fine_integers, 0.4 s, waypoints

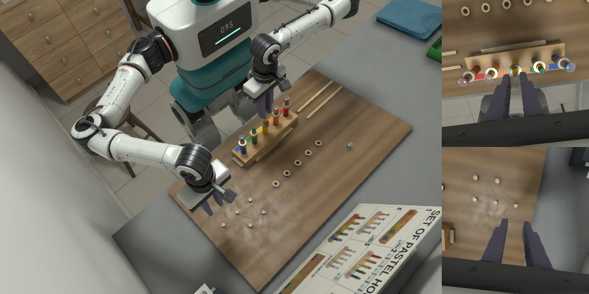R 493 -360 175, 0 0 -100, 6 -100 0, 28. L 353 -37 182, -2 0 -100, 6 -100 0, 18. Base. Camera 809 -448 970, -48 24 -84, 62 77 -14
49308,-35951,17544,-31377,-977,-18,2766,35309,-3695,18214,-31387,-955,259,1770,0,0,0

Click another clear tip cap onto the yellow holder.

49326,-35941,17535,-31377,-978,-14,2766,35861,-3672,17718,-31338,-963,2718,962,-1,-2,-3
